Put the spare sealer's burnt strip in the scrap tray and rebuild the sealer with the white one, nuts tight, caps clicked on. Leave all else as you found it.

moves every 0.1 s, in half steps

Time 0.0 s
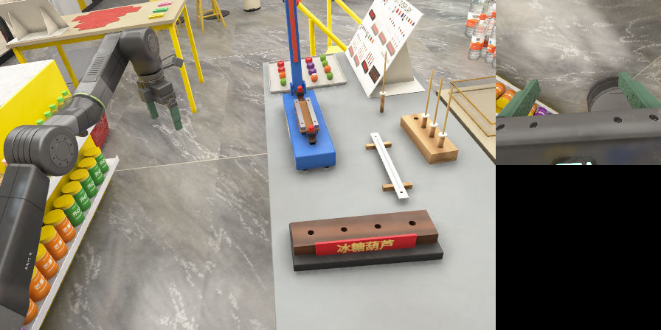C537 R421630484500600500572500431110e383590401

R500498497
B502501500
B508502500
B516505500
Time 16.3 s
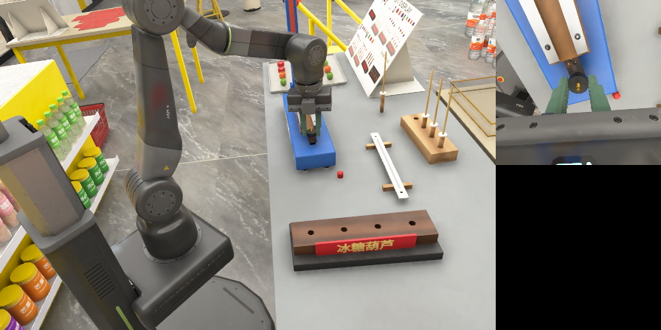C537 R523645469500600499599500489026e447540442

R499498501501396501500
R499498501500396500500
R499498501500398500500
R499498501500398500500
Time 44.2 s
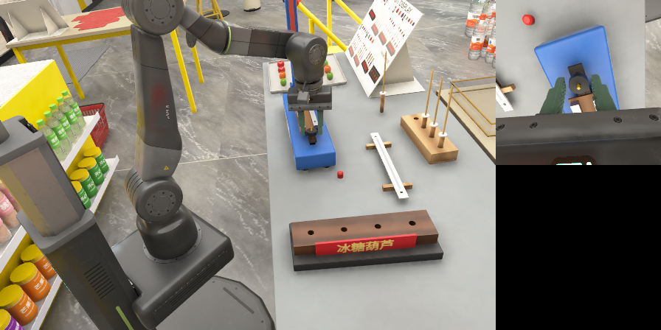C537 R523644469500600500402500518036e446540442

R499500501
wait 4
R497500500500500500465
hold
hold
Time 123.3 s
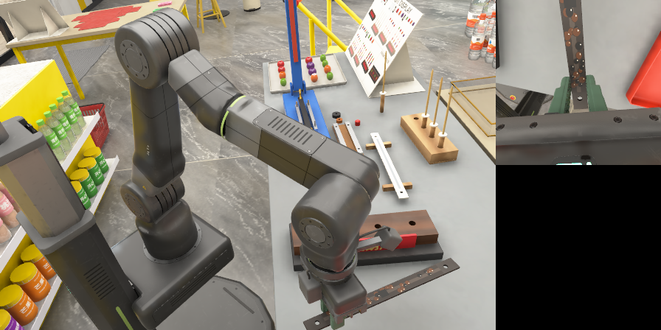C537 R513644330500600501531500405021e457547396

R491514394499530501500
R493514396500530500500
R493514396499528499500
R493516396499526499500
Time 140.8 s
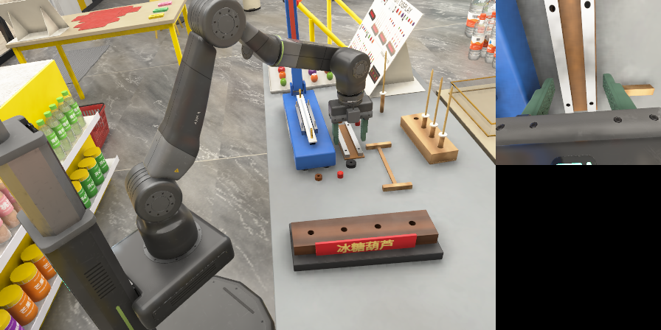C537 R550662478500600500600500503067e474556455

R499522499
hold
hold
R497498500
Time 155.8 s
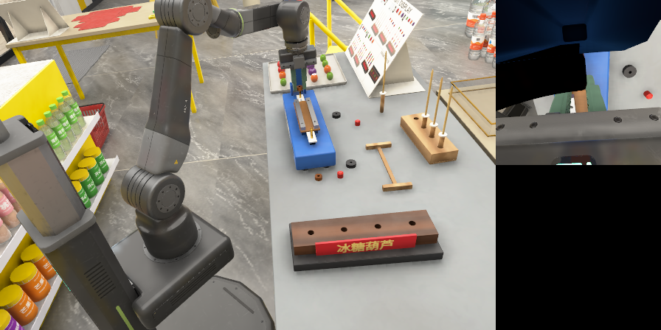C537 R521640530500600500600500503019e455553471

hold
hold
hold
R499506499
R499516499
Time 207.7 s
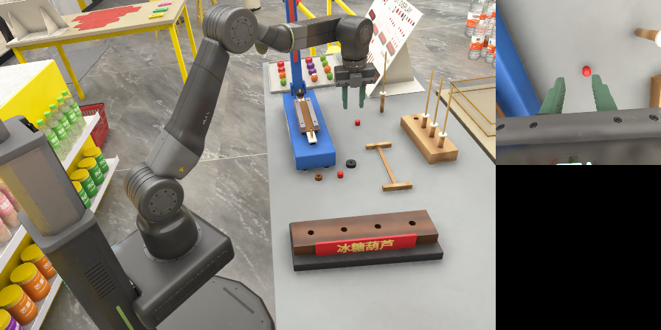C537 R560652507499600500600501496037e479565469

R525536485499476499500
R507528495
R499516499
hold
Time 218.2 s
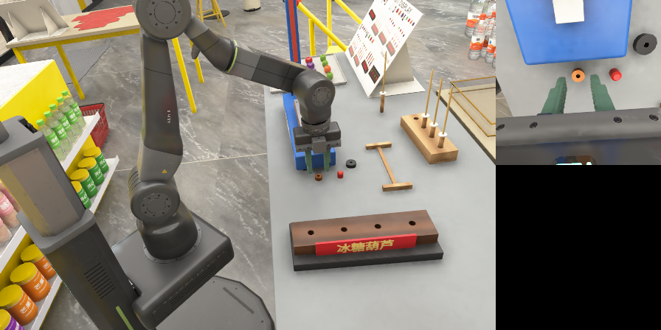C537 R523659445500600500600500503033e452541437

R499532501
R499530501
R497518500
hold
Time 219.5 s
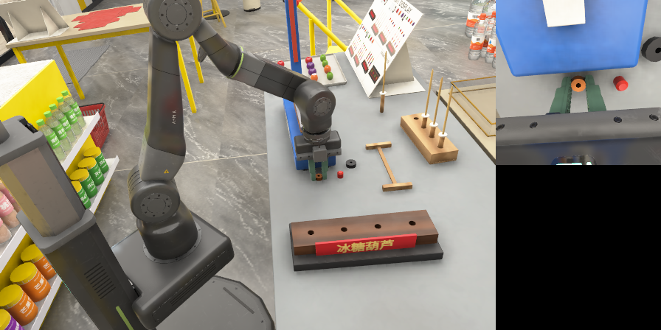C537 R523665445500600500600500503019e456543438

R497482500
R497462503
R498438511
R497420524
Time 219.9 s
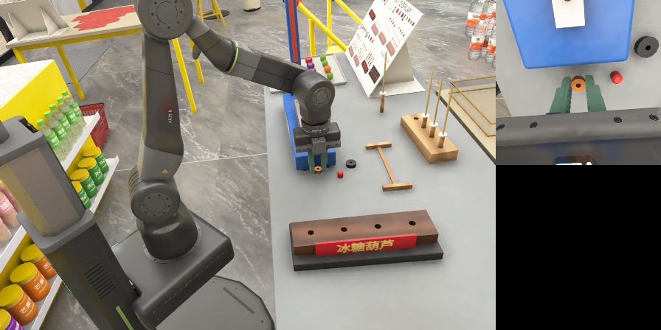C537 R523657446500600500600500503019e451541437

R497416538
R498418550
R498424558
R497432562
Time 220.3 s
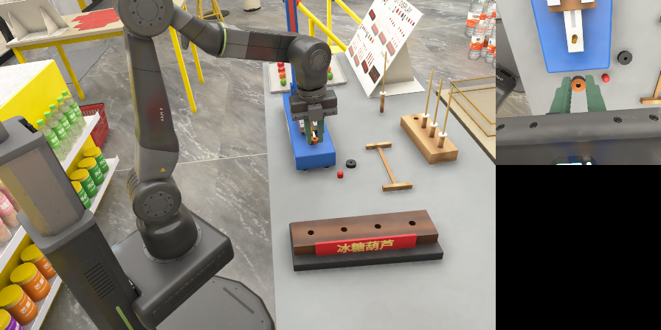C537 R523640456500600500600500503019e443539436

R497442562
R497460554
R497482538
R499498521
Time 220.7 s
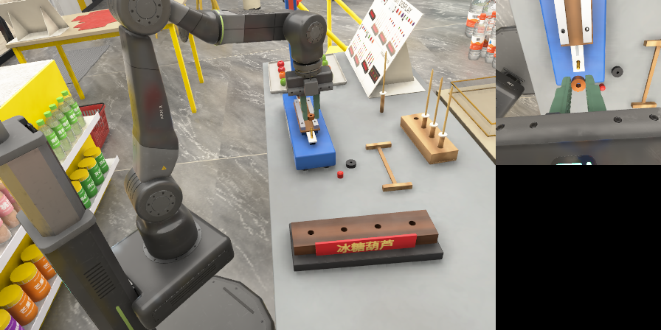C537 R522631468500600500600500503019e441539438

R499506507
R500506500
hold
hold
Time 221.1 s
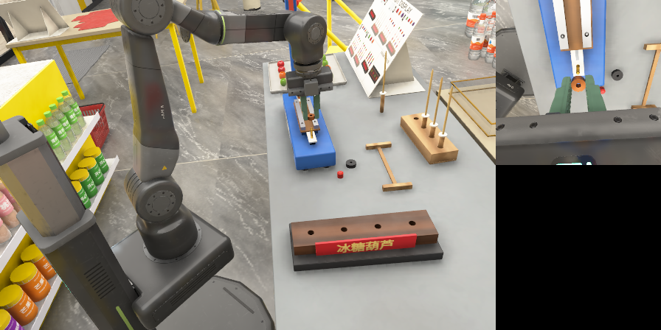C537 R523632469500600500600500503019e442539439

hold
R497510500
R497520500
R497528500
R499528499
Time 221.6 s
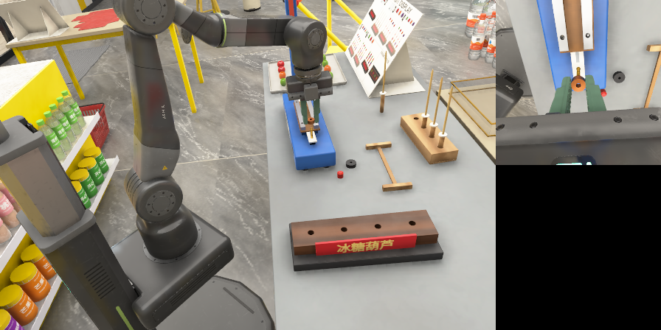C537 R523636469500600500600500503019e443539440

R499522499
R499516499
R497510500
R499508501
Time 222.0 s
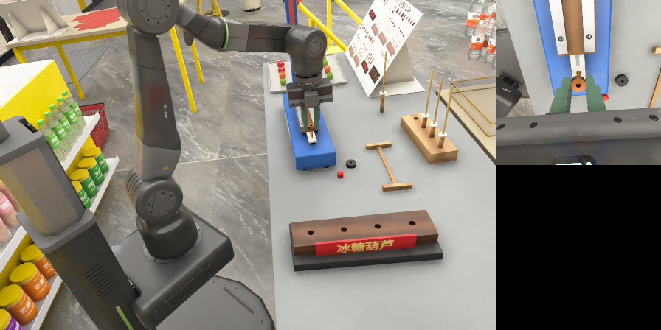C537 R522640469500600500600500503019e445540441

hold
R499500499
hold
hold
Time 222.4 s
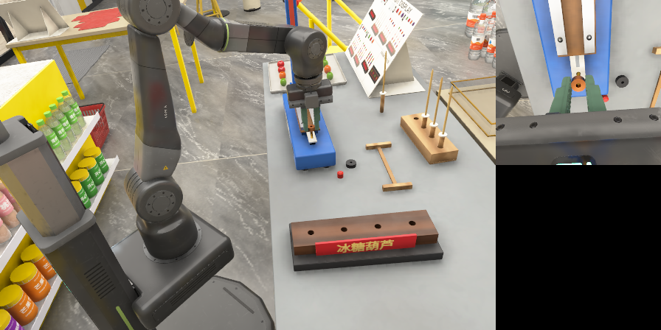C537 R523641469500600500600500503019e445540441

R499508499
R499516499
R497524500
R499526501
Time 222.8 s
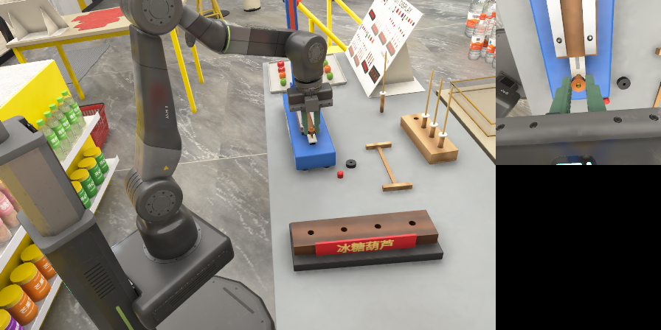C537 R522644469500600500600500503019e446540442

R500522500
R499514499
R499506499
hold
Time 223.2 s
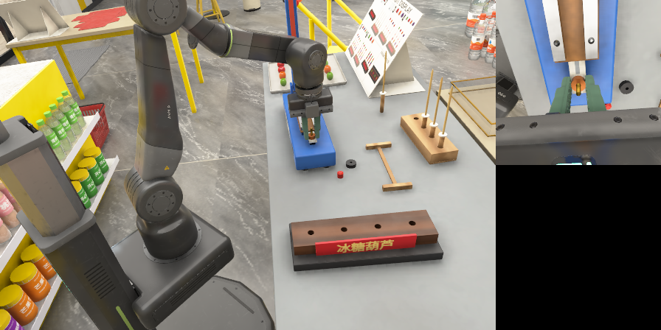C537 R523647469500600500600500503019e448541442

hold
R497500500500500500518
hold
hold
hold
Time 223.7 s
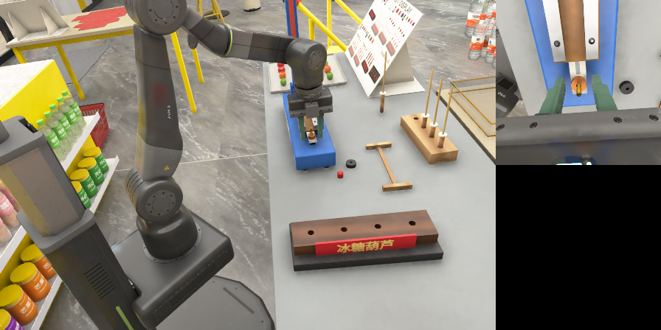C537 R522648469500600500600500503037e448541443

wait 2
R500490500
R500474500
R508454494
R523434483
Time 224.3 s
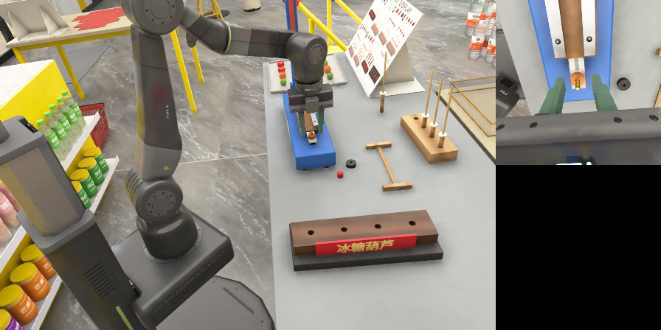C537 R523642469500600500600500503037e446540441

R548440471
R573468459
R583512454
R575552457
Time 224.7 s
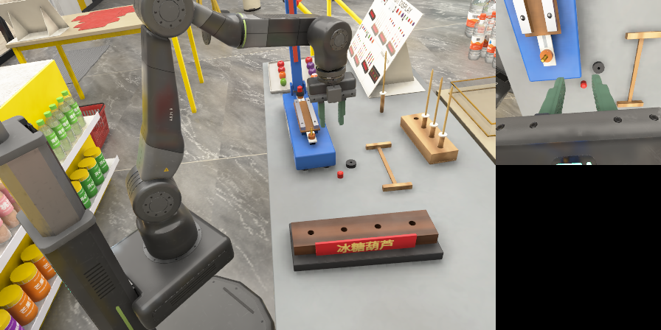C537 R537636461500600500600500503037e454543441

R555578467
R534592477
R518582489
R506558497
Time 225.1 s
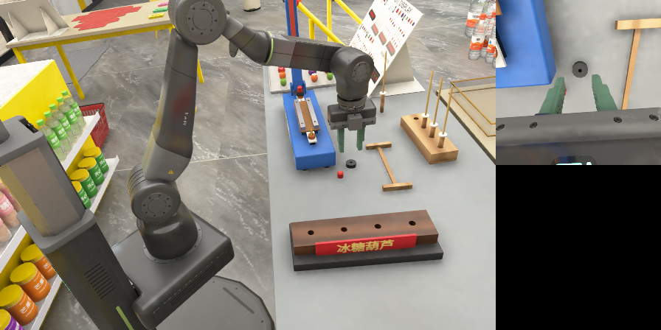C537 R546652455499600500600501503037e467549443

R499532499
R496512499
hold
hold
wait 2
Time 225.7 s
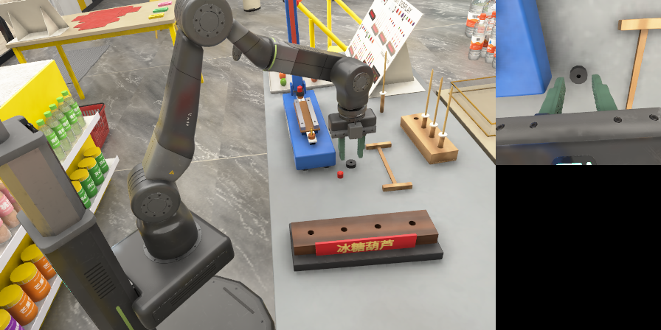C537 R547658455500600500600500503037e469550444

hold
hold
R497498500
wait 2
R499512501
R499526501
R499532501
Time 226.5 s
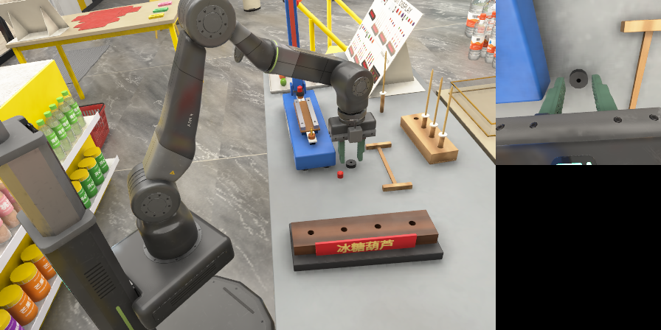C537 R547662456500600500600500503037e471551444

R497526500
R496514499
R499504499
hold
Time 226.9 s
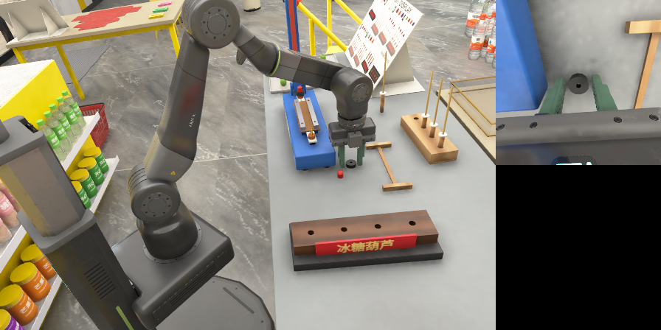C537 R547665456500600500600500503037e472552445

hold
R497498500500502500463
hold
R497498500500500500500
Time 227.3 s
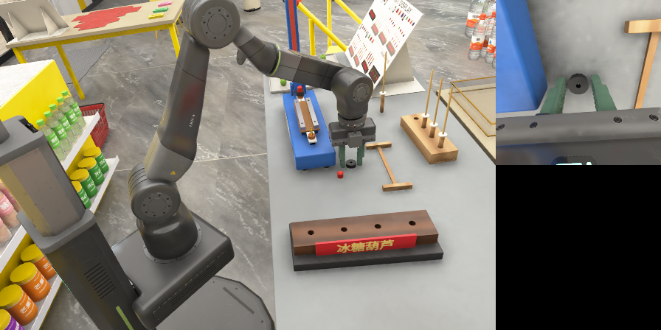C537 R547665456500600500600500502027e472552445

hold
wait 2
R497496500
R497484500
R497466500500494500500
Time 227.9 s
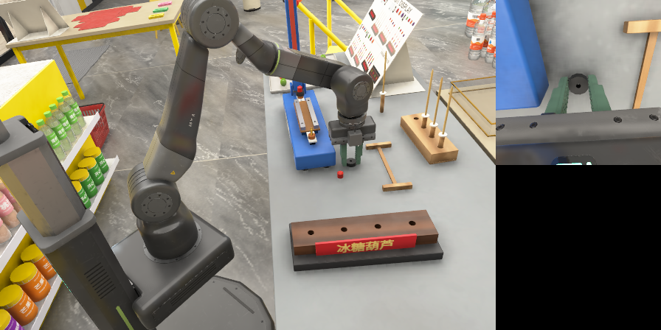C537 R547663456500600500600500503026e472552445

R493446502500468500500
R487430505500440500500
R479424511500418500500
R471426514500402500500
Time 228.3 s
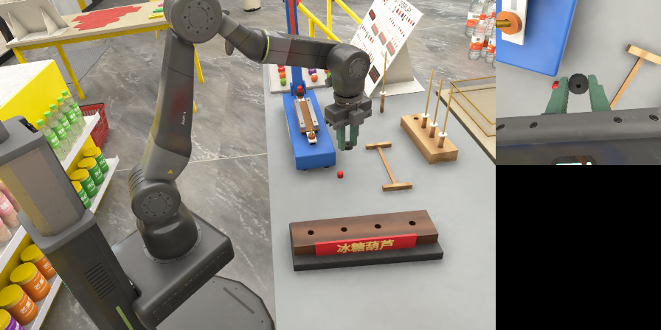C537 R544648457500600500587500550026e464547443

R461430519500396500500
R456432522500396500500
R450438525500396500500
R447446528500396500500
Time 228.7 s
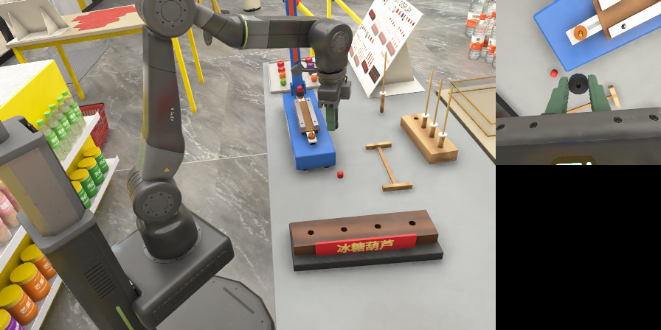C537 R534635462500600500526500597026e452542441

R445454528500402500500
R446462529500414500500
R453478525501442501500
R464496519501470501500
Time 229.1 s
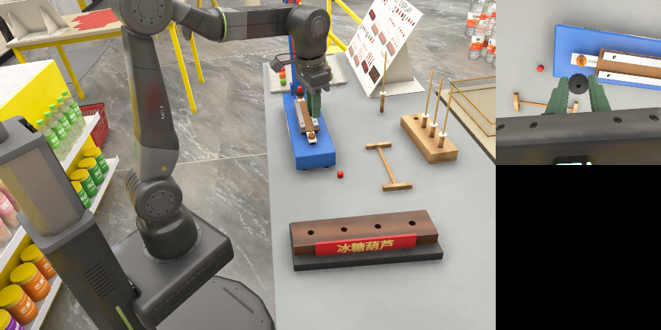C537 R524628468500600500473500596026e442539439

R481506509500488500500
R492508503
hold
hold
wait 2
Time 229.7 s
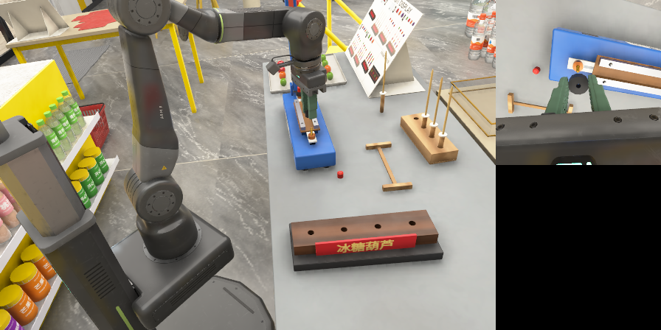C537 R522629469500600500470500595026e441539438

hold
R501500499
hold
R499500499
hold
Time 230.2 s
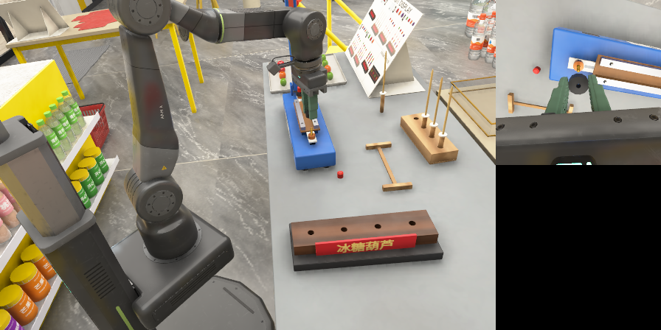C537 R522630469500600500470500595026e441539439

hold
R497512500
R497524500
R500534500
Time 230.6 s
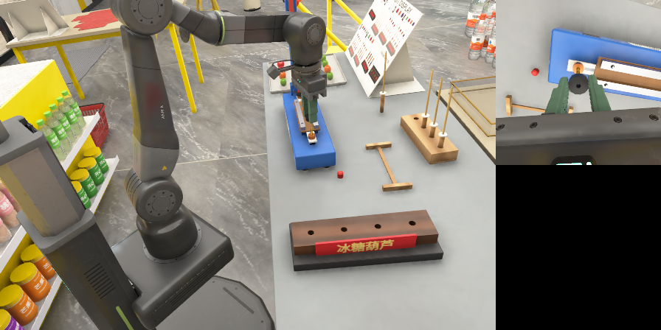C537 R522632469500600500470500595026e442539439

R499538499
R499532499
R499520499
R500512500
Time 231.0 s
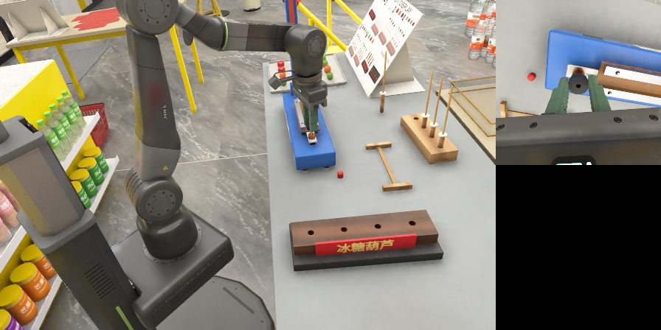C537 R522640469500600500470500595026e444540440

R499510501
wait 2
R499498499
hold
R499500499
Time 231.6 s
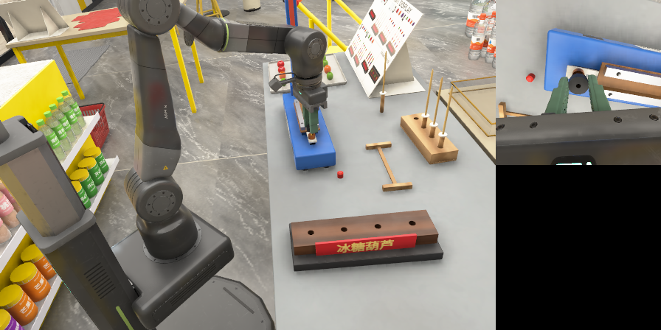C537 R522641469500600500470500595026e445540441

R497506500
R497512500
R499516499
R499514499500504500500
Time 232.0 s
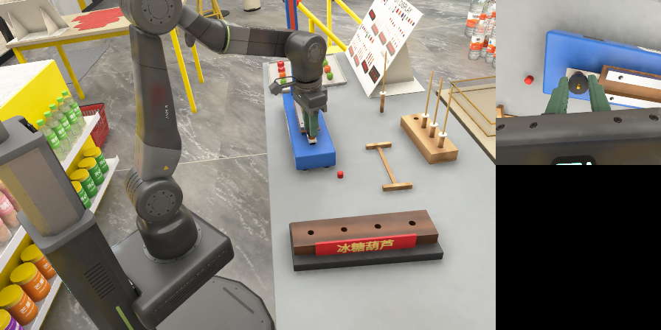C537 R522644469500600500470500595026e446540441

R500508500500532500500
R499502501500562500500
R499502501500588500500
R499502501500602500500
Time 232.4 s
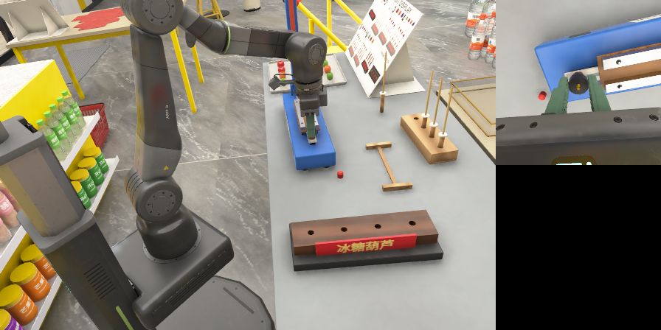C537 R522644469500600500520500598026e446540442

R499502501500608500500
R499502501500610500500
R499502501500612500500
R500502500500610500500
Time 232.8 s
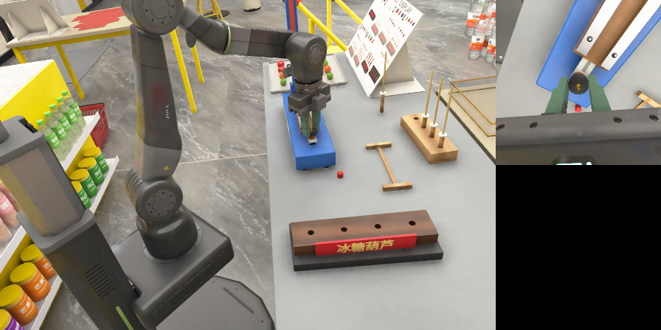C537 R522644469500600500585500552026e446540442

R500502500500610500500
R500502500500610500500
R500502500500610500500
R500502500500610500500
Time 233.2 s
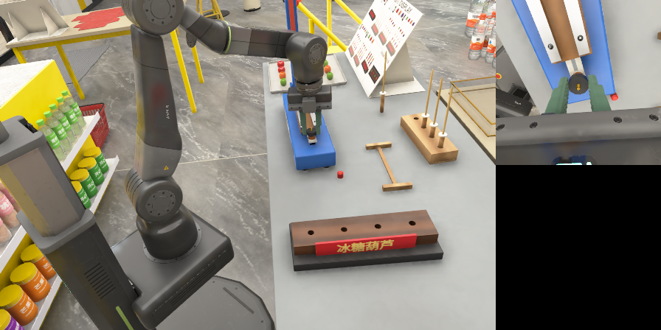C537 R523644469500600500596500474026e446540442

R499502499500610500500
R499502499500612500500
R499502499500612500500
R499502499500610500500
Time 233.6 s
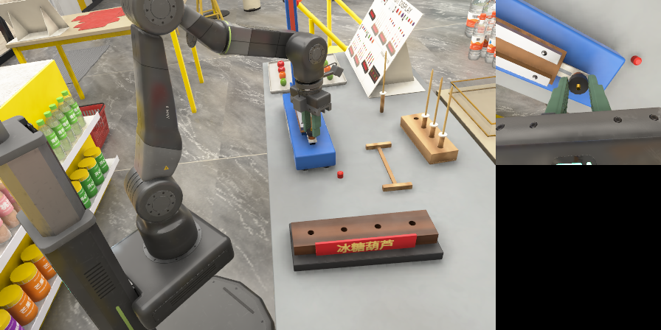C537 R523644469500600500555500416026e446540442

R499502499500610500500
R499502499500610500500
R497502500500610500500
R497502500500610500500
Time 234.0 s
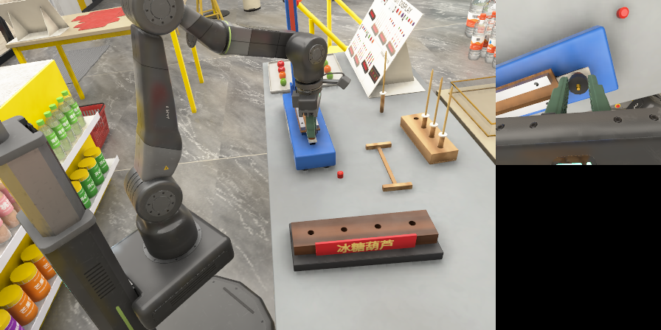C537 R523644469500600500467500406026e446540442

R497502500500610500500
R497502500500610500500
R497502500500610500500
R497502500500610500500
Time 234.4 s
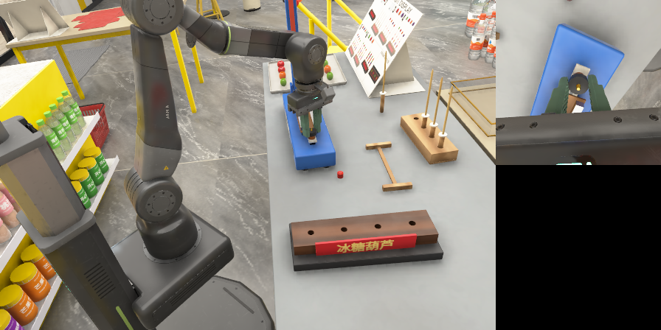C537 R523644468500600500408500460026e446540442

R497502500500610500500
R497502500500608500500
R497502500500598500500
R497502500500580500500
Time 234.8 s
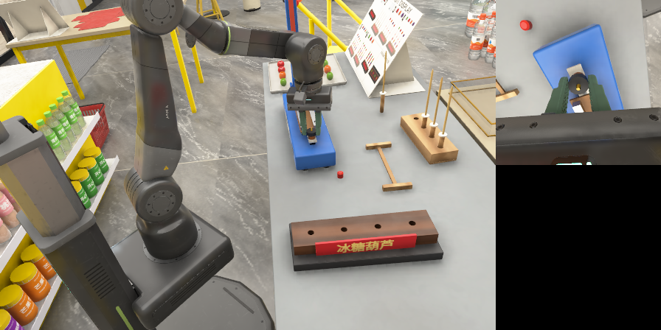C537 R522644468500600500406500533026e446540442

R497502500500546500500
R499502501500516500500
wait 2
R499502501500500500510
R499502501500500500509
hold
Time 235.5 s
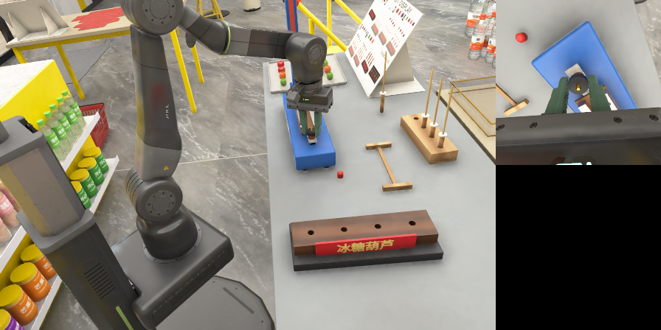C537 R522644468500600500411500545026e446540442

hold
hold
R499500499
R499500499500484500500
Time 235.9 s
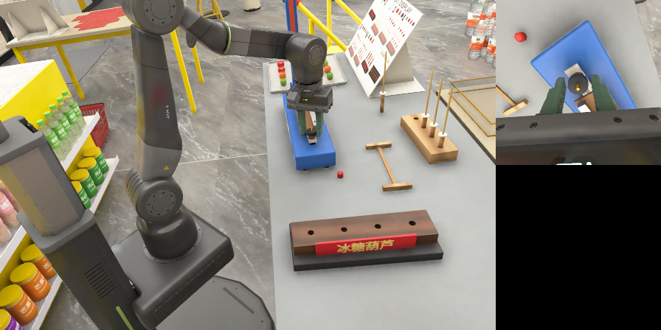C537 R522645469500600500411500545035e446540442

R499498499500454500500
R499498499500424500500
R499498499500404500500
R497498500500394500500
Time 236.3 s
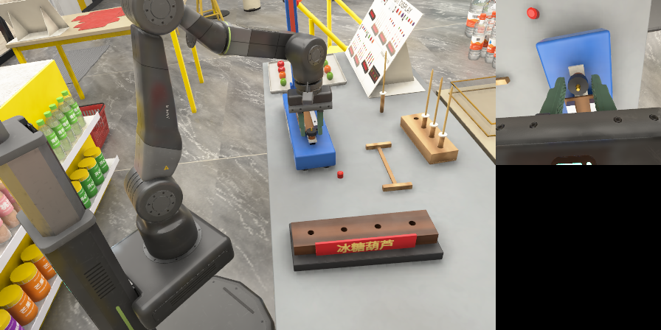C537 R522645468500600500400500496035e446540442

R499498501500392500500
R500500500500390500500
R499500499500390500500
R499498499500392500500
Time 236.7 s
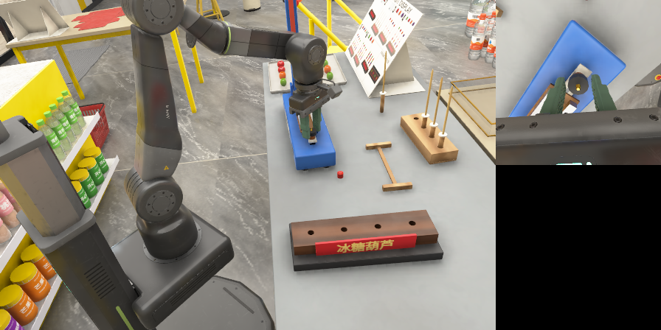C537 R523645469500600500428500431035e446540442

R497498500500392500500
R497500500500390500500
R497500500500390500500
R500498500500392500500
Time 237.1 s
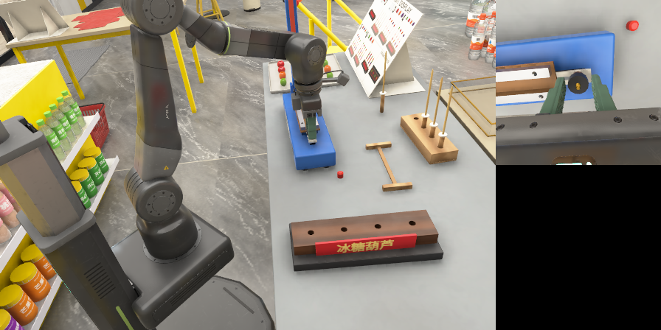C537 R522645469500600500511500401035e446540442

R500498500500392500500
R499498499500390500500
R499498499500390500500
R500498500499392499500
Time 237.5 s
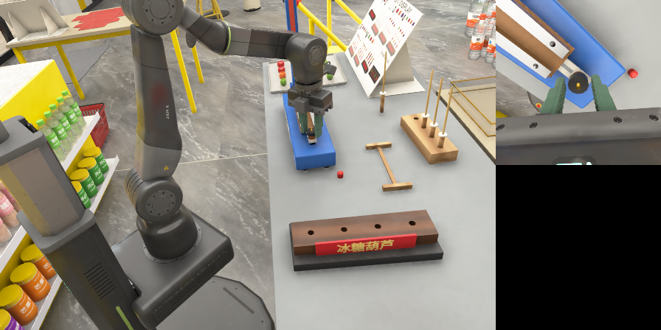C537 R523644469500600501580500441035e446540442

R499500501499392499500
R497500500500390500500
R499498499500390500500
R499498499500392500500
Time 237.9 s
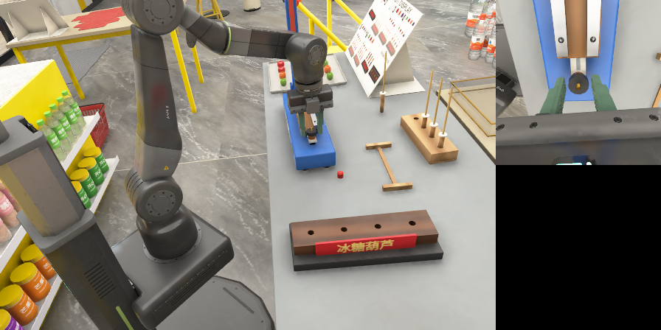C537 R523644469500600500598500518035e446540442

R497498500500392500500
R497498500500390500500
R500498500500390500500
R500500500500392500500
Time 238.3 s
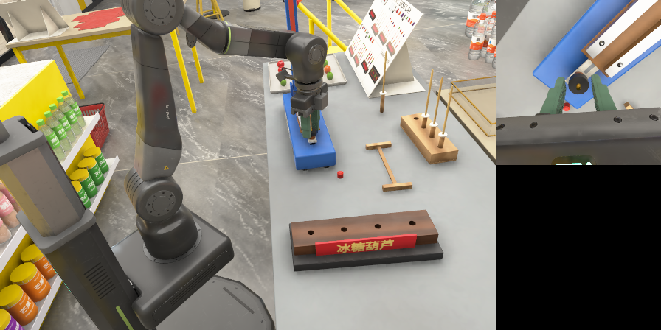C537 R522644469500600500562500579035e446540442

R499500499500392500500
R499498499501398499500
R499498499501412499500
R497498500500438500500
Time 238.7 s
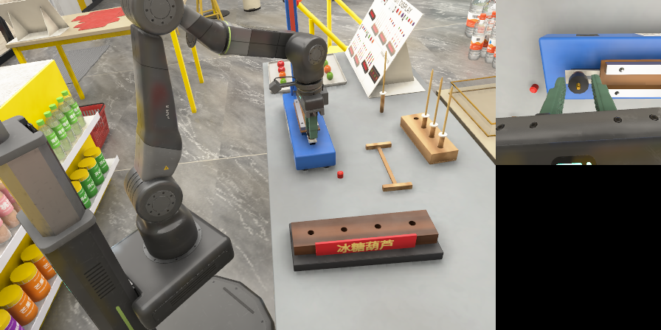C537 R523644469500600500489500599035e446540442

R499500501500470500500
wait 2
R499498499
R499498499500500500465
hold
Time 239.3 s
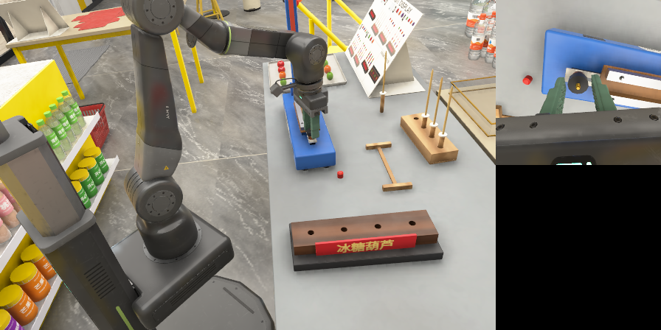C537 R523644469500600500469500595035e446540442

hold
hold
hold
hold
R497498500500518500500
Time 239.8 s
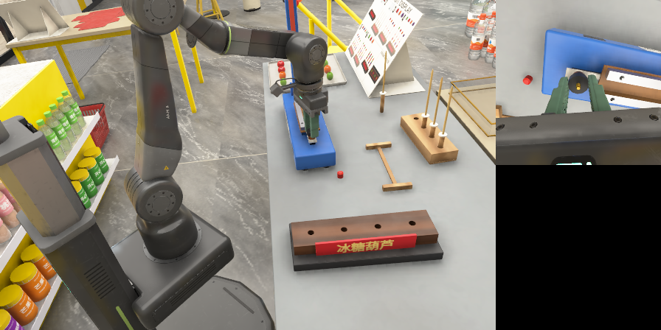C537 R523644469500600500469500595026e446540442

R497498500500548500500
R497498500500576500500
R497498500500596500500
R497500500500606500500
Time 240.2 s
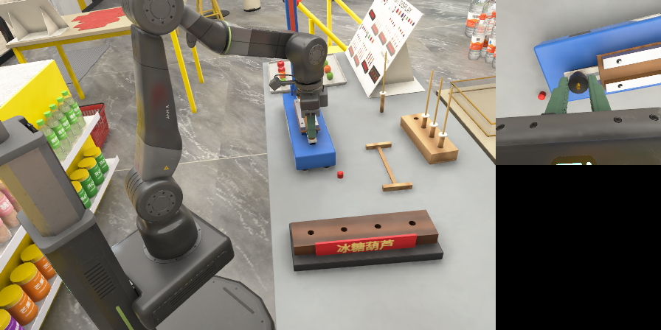C537 R523644469500600500520500598026e446540442

R497500500500610500500
R497500500500610500500
R497498500500608500500
R497498500500608500500
